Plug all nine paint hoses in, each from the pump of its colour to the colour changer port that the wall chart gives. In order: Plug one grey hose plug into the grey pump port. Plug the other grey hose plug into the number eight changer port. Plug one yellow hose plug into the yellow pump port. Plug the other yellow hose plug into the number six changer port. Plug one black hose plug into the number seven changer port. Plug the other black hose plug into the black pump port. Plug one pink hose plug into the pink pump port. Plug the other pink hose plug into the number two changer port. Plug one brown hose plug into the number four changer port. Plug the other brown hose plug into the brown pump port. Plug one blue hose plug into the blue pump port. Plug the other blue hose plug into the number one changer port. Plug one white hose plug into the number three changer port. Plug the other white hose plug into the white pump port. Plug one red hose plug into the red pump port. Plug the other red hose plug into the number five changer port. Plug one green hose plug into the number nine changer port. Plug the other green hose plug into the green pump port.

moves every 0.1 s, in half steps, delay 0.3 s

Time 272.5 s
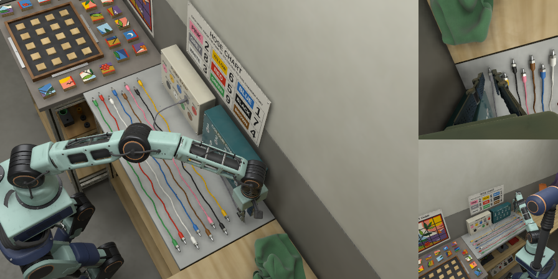C556 R553871423504600503414505449024e465788437

R491544516498502499500
R494538508
R498526504
R500514500
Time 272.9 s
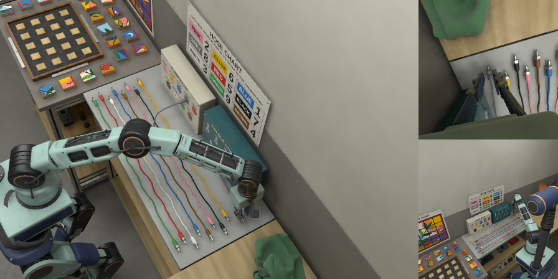C556 R551878427504600503413505450024e464787440

hold
hold
R490502494
R482502490499500497500
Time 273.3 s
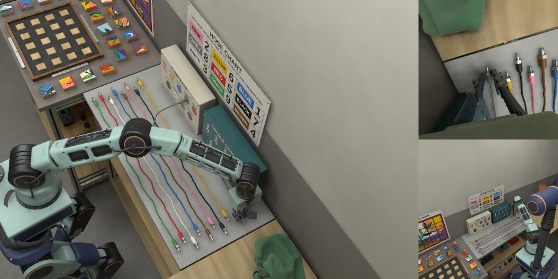C556 R551882428504600502413505451024e465788442

R483502493490502492500
R490500502481502488500
R495500507476502485500
R496500509476502485500e472480571
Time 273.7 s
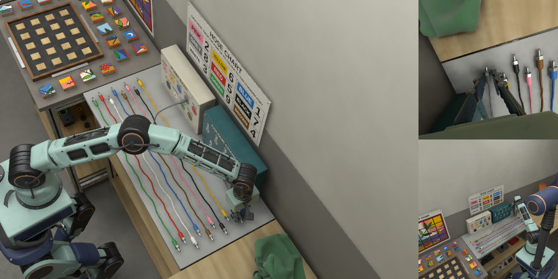C556 R548882427506600501413506451023e463785442

R494502508476502485500
R494502508475502487500
R496504509475502487500
R497504512477502488500
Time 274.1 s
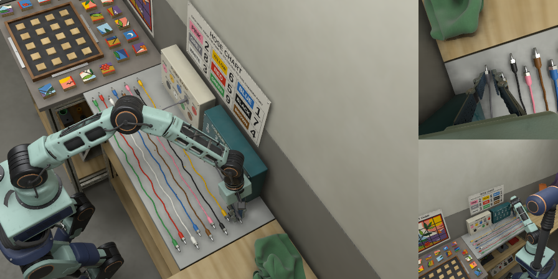C556 R547882428517597484413507451023e458779455

R497504507486502492500
hold
R499504502
hold
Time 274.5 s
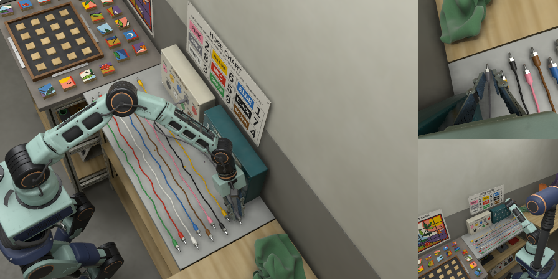C556 R546881429526590466413507451023e452779469

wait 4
R499504502502500501477
hold
hold
hold
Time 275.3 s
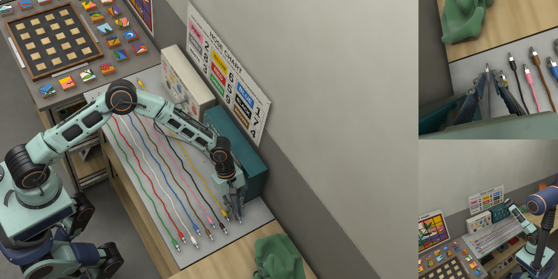C556 R546881429527590465413507451023e451779471

hold
hold
hold
hold
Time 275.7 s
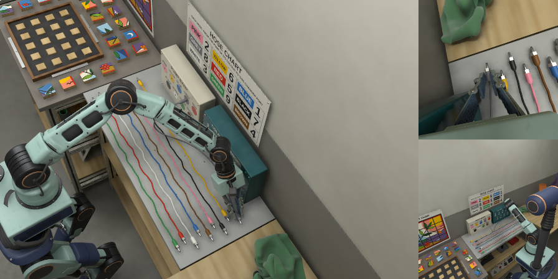C556 R546881429527590466413507451015e451779471

R496492505499494502500
R492480510499486502500
R488466514500470500500
R484462517499456502500
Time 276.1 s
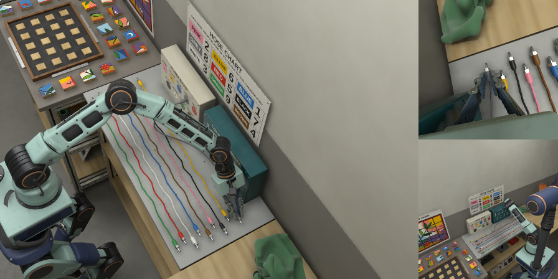C556 R546881429527590466413507451015e451779471

R480454522497450501500
R476450527497448501500
R468450534497446501500
R463454541498446504500
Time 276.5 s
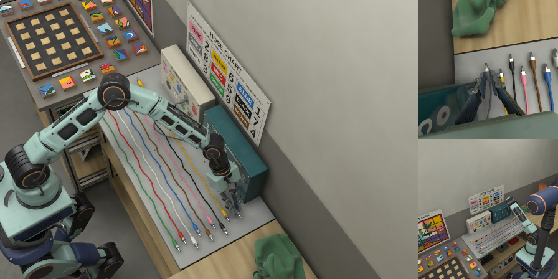C556 R543876432533590472426506433015e446769468

R459466546498448504500
R456476547499448502500
R456488549497446501500
R458496548497446501500
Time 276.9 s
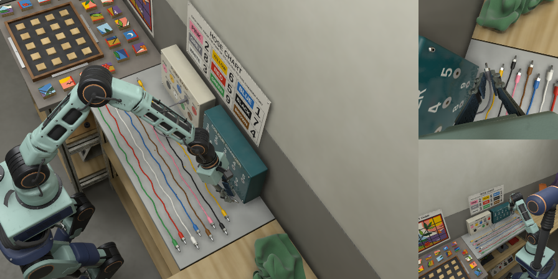C556 R537865439541590485458504409015e436753459

R463504547498446504500
R470508541498446504500
R484516532499446502500
R498524525499446502500
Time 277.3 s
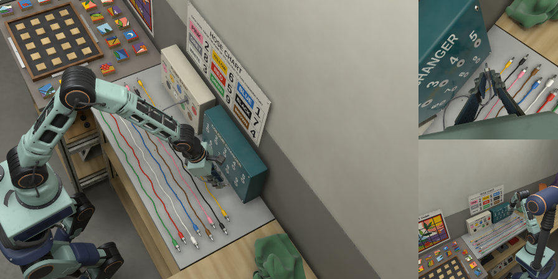C556 R528862450544590500496502400015e428744448

R510526517499448502500
R514524512500454500500
R514518508500470500500
R510514506500486500500
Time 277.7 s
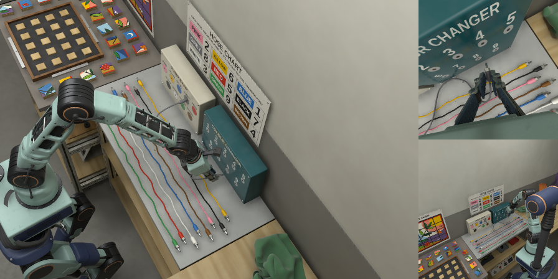C556 R524865457539591515536500407015e430744436

R505508504
hold
hold
hold
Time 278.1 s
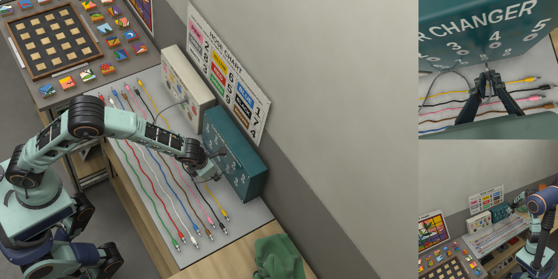C556 R526869459534591524557500418015e437749429

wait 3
R504500502
R507500505
R508500508
R508500506
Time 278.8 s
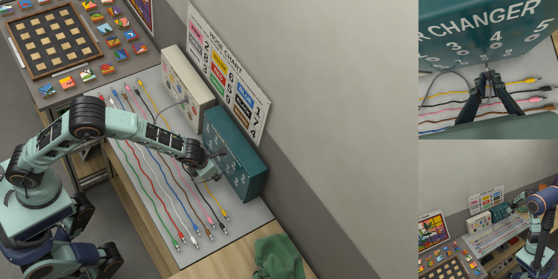C556 R526870459534591524557500418015e437749429

R509498504
R509498504
R510500506
R510502506
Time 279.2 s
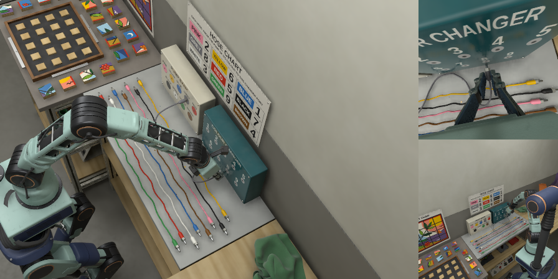C556 R528870461534591524557500418015e438750430

R512500507
R511500509501500498500
hold
hold
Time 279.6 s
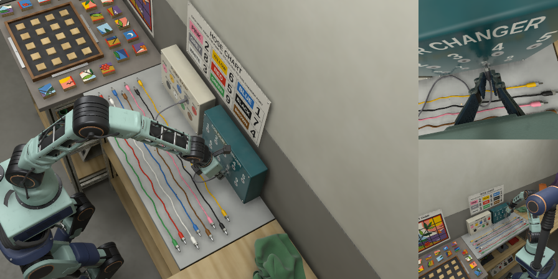C556 R530870461534591524557500418015e439751431

R510498508502500496500
R516496513502502494500
R522496516
R525496517505502493500
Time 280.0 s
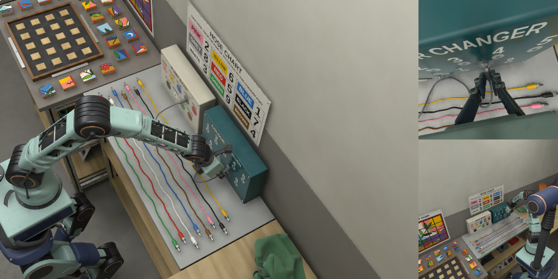C556 R531870462534591523556500417015e440751431

R525496517
R525496517503500493500
hold
hold
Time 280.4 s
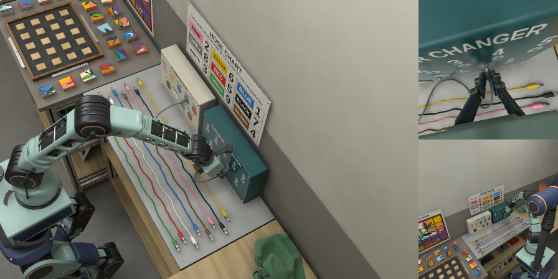C556 R531870462535591524555501416015e440752432

R508498506501496498500
R498500499498494499500
R496500498
R496500500500498500500
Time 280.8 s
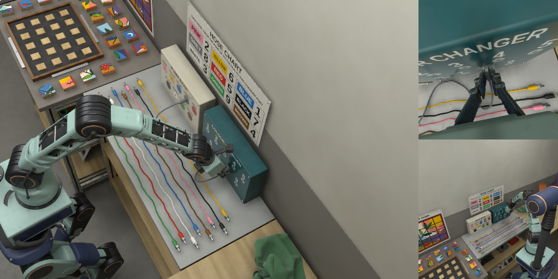C556 R532869463535591523555501416014e440752432

hold
hold
R496500500499498502510
R496500500499498502506
hold
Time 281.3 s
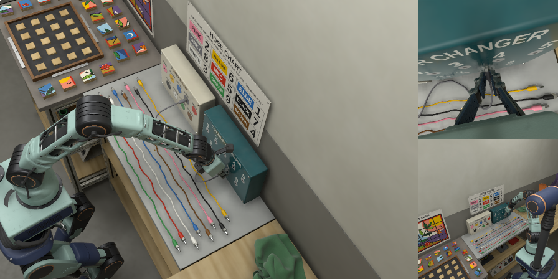C556 R532869463535591523556500417014e440752432

hold
hold
hold
R492478494
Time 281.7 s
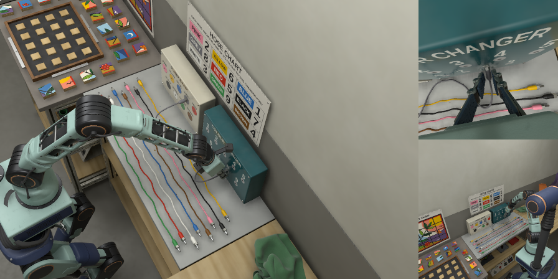C556 R532869463534591523557500418021e440752432

R483454489
R471428481500494500500
R462416482500486500500
R452406495500478500500
R440412518500474500500
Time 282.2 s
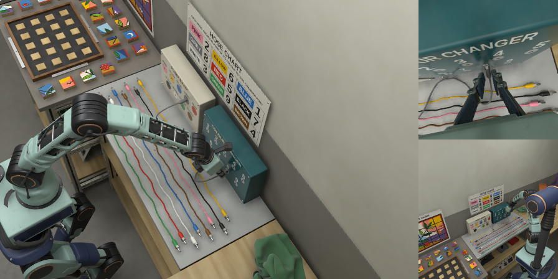C556 R530865462534591523557500418021e436749431

R434436553499470502500
R432466580501470503503
R435488598501470503500
R436498601500470500500
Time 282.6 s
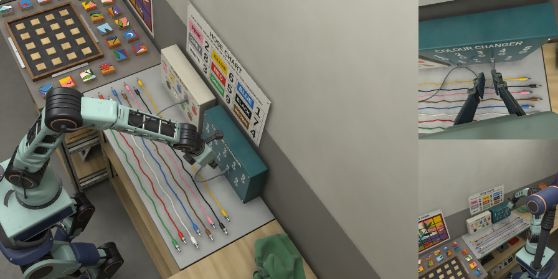C556 R518844462531591529569499428021e419738429

R437500604500470500500
R437500604502470501500
R437502604501470503500
R438500602499470502500
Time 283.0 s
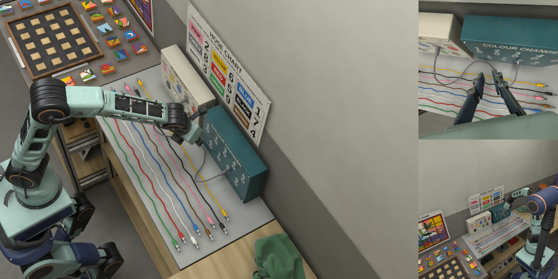C556 R504841483523591535584499445024e414736433

R438500602500472500500
R438500602502472501500
R438502602502470501500
R438500602502470501500
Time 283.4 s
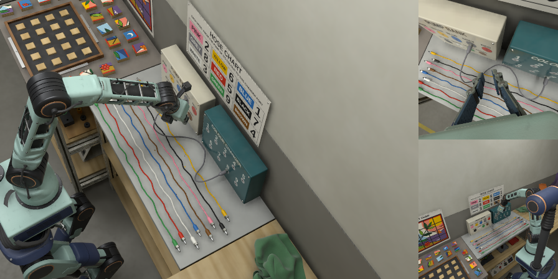C556 R492841502516591538593500463024e414736436

R438500602500470500500
R439500600500472500500
R437500604502472501500
R438500602502472501500
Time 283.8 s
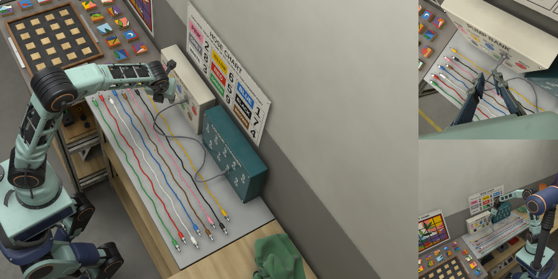C556 R478841524507591541599500484024e416737442

R439504600502470501500
R439510600502470501500
R446532592500472500500
R454556583503472499500
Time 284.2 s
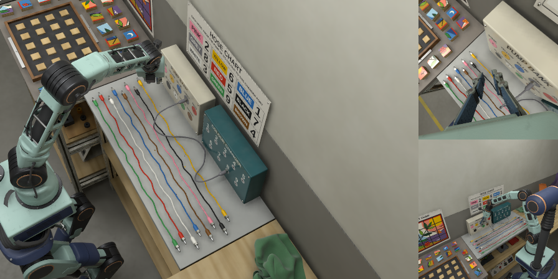C556 R463841549496591541600500508024e423743454

R471576559502472501500
R485582537502472501500
R494580519503472499500
R498568510503472499500
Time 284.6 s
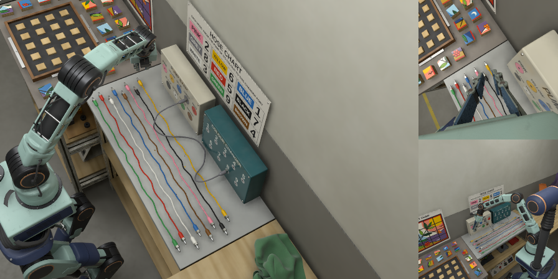C556 R452850568487591539596501530024e431753467

R502550505501480498500
R500538504500488500500
R501520503
hold
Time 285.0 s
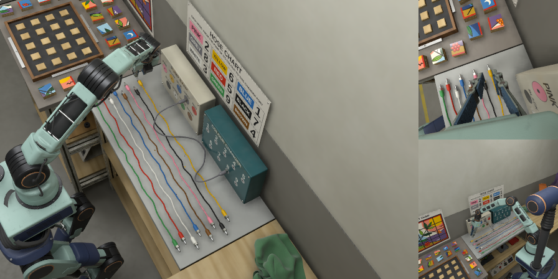C556 R450864572480591537588500547024e438762472

R501500498
hold
hold
hold
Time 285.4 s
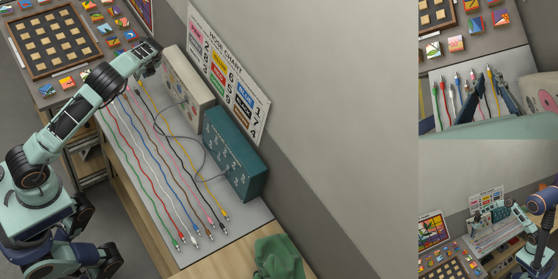C556 R451870572478591535586501552024e440766474

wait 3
R498520506
R495538511
R495548511
R497544507
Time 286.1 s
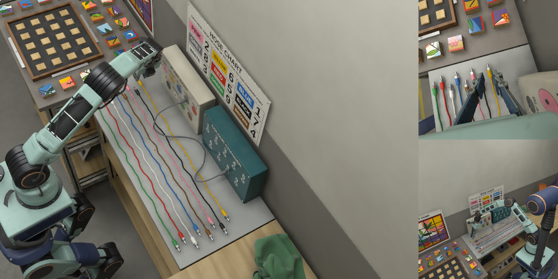C556 R450871573478591536586500551024e440766474

R498536504
R499524502
R500512500
R500504500
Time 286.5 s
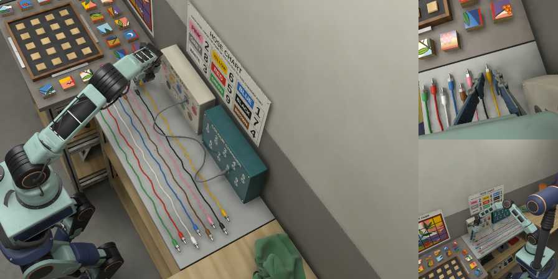C556 R450880574478591535586501552024e442771477

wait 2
R500504500500500500490
R500504500502500501490
R500504500500500500490
R503502499500500500484
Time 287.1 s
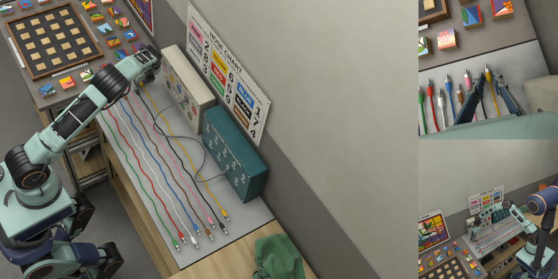C556 R450882575478591536586500551024e442772478

hold
hold
hold
R500502500
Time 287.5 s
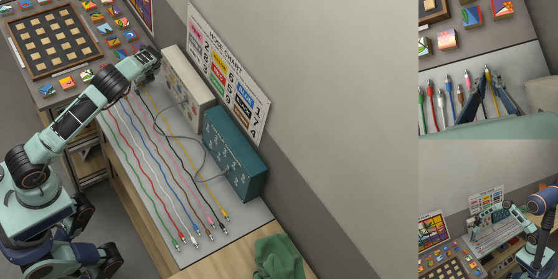C556 R449882575478591536586501551015e443772478

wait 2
R502488494500506500500
R505472489500516500500
R506452485500532500500
R507442483498548499500
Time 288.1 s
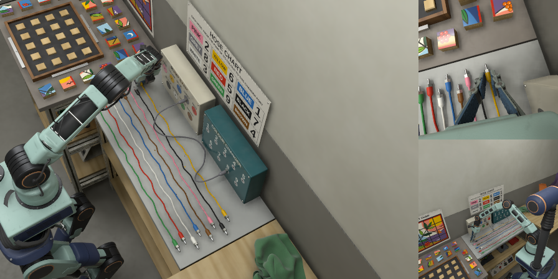C556 R450882575478591536586500551014e443772478

R507430479498556499500
R508424475500556500500
R512420470499558502500
R517422466497558501500
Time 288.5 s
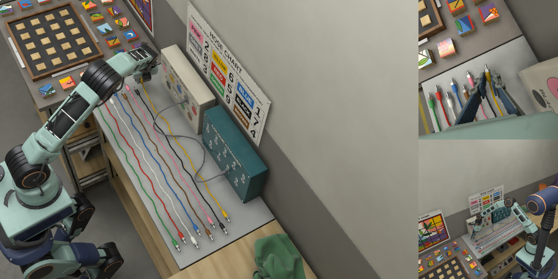C556 R451871571489591541597500525014e432757473

R523430460498558499500
R531444452498558499500
R541466448500558500500
R546486448500558500500
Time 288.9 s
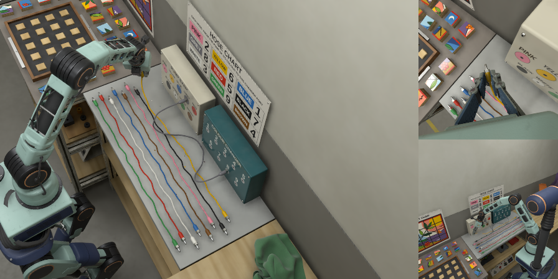C556 R454854564507591541598500482014e414743467

R545500456497556501500
R544504468497556501500
R540512488498556499500
R532516507499550497500
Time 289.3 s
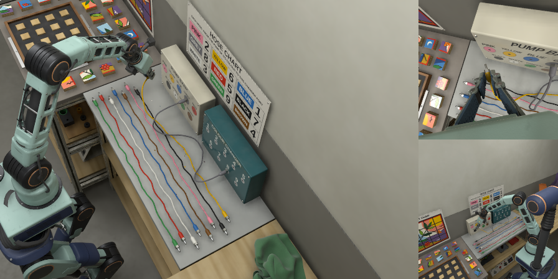C556 R462848554522591536584501446014e406739465

R522518514499532497500
R515516511500516500500
R509510504
hold
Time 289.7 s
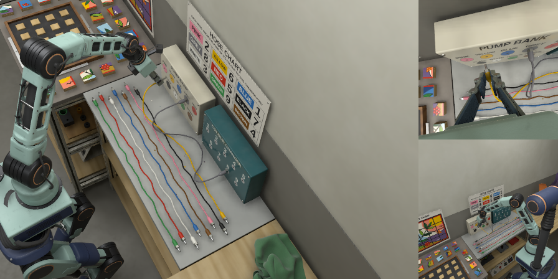C556 R470850551534591523557500418014e402742473

R500500500
hold
hold
hold
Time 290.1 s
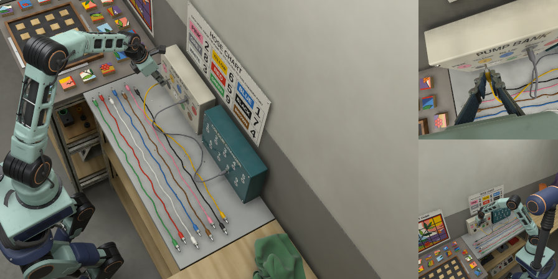C556 R473852553536591521551500414014e402744477

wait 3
R502500501
R506500502
R509500504
R509500504501500498500
R509500504
R508500506
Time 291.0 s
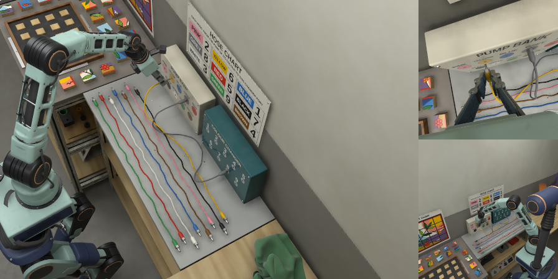C556 R474852553536591521551500414014e403745477

R511500505
R510500506
R510498506
hold
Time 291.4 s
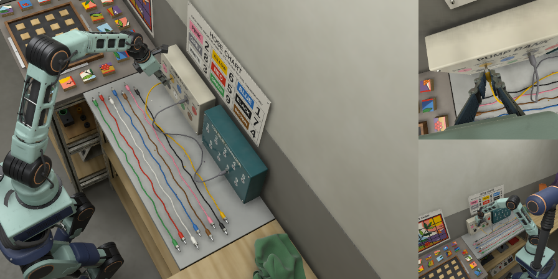C556 R475852554536591521551500414014e404745478

R508500506
hold
hold
R509498504501498498500
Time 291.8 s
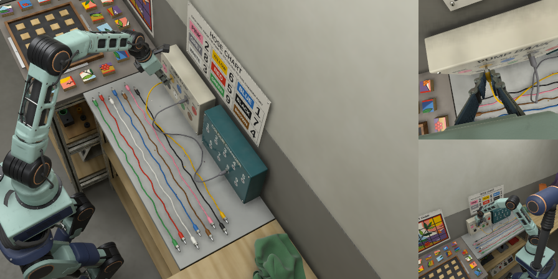C556 R476852554536591521551500414014e405746479

R516496509502498496500
R521496511504500495500
R524496515
R525494513
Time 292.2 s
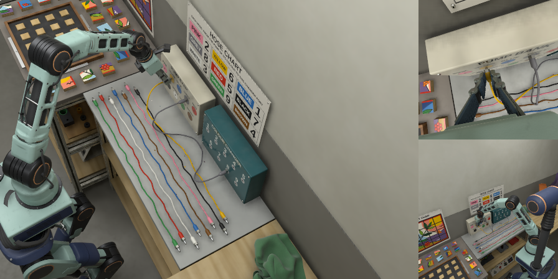C556 R477852555536591521551500414014e405746479

R521496511502500494500
hold
hold
R507496503503500499500
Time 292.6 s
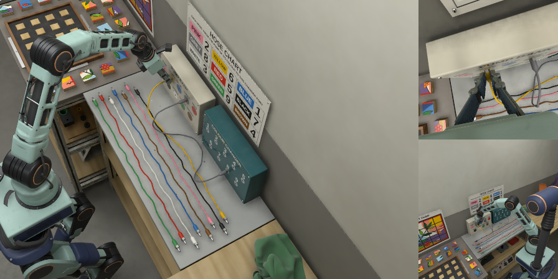C556 R478852555536591521551500414014e406747480

R498498499502500501500
R496498498500500500500
hold
R497498497
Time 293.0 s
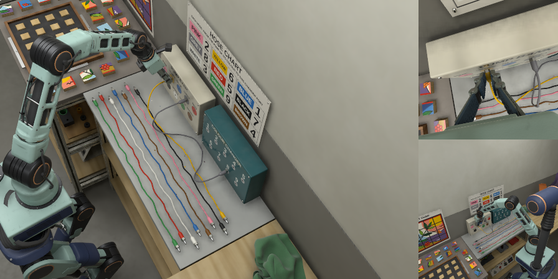C556 R478852555536591521551500414014e406747480

hold
R500500500
hold
hold
hold
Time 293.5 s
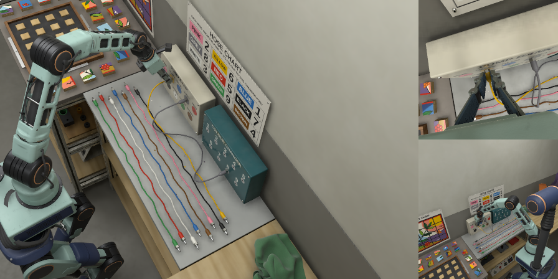C556 R478852555536591521551500414014e406747479

R498500499500500500510
R498500499500500500506
hold
hold
hold
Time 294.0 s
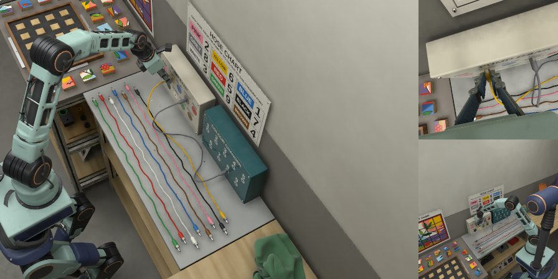C556 R478852555536591521551500414022e405747479

hold
R490478492
R485458479
R493448454500508500500
R510454430500516500500
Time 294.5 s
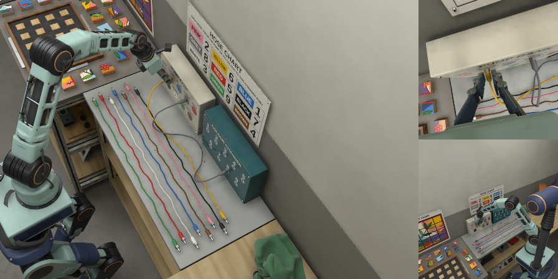C556 R478852555536591521551500414021e405747479

R527470409499524502500
R543486399499530502500
R550498395500532500500
R550500395500532500503
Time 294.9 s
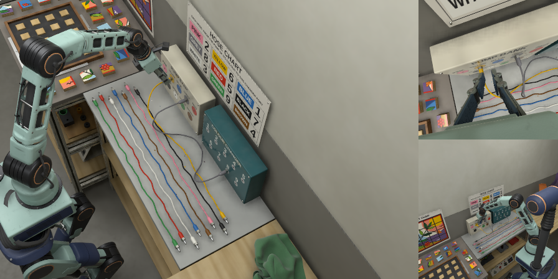C556 R478842543538591518544500410021e400739469

R550500395498534499500
R552500396498534499500
R550500395498532499500
R551500394500534500500
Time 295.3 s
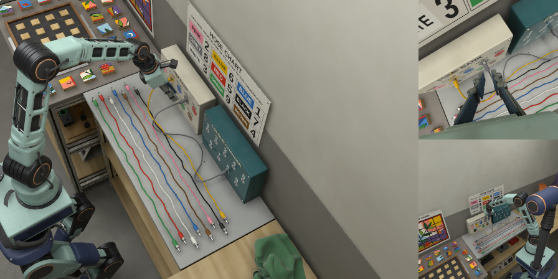C556 R487841524540591511525501403021e400737464

R550500395500534500500
R550500395498532499500
R550500395498532499500
R550500395500534500500
